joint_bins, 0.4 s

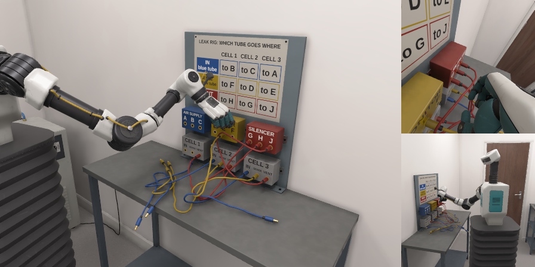R joints 31 43 80 0 -97 93, 472 -639 250, 33 -9 -94, -27 -96 0, 11, tips 18 29 107, 18 65 108, 6 44 74, -10 40 66, -21 39 60. Torso joints 443. Base. Camera -557 -994 636, 86 37 -36, 40 -91 1

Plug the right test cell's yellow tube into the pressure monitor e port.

174 109 51 99 160 100 10 128 132 128 128 124 128 128 128 128 128 128 128 128 128 128 128 128 128 128
